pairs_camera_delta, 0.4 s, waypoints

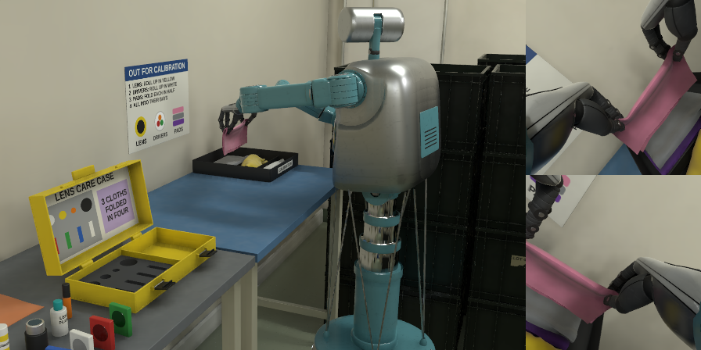R -77 -225 2598, -31 86 40, -82 -45 34, 1, tips 14 39 124, 19 55 124, 5 55 125. L -146 -184 2445, -27 85 45, 74 48 -48, 0, tips 15 -36 126, 22 -51 126, 5 -50 126. Base. Camera 1462, 1 -97 -26

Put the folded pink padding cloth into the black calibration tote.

R: position x=-70 y=+50 z=+45 rotation rx=+3.5 ry=-1.8 rz=+6.1 grip=-1 thumb thumb_x=+4 thumb_y=+26 thumb_z=-12 index index_x=+1 index_y=-16 index_z=-7 middle middle_x=+1 middle_y=-8 middle_z=-4 | L: position x=-70 y=+50 z=+45 rotation rx=+4.7 ry=-1.6 rz=+5.8 thumb thumb_x=+3 thumb_y=-35 thumb_z=-16 index index_x=-4 index_y=+21 index_z=-10 middle middle_x=+0 middle_y=+9 middle_z=-5 | base forward=+0 left=+0 turn_left=+0.0
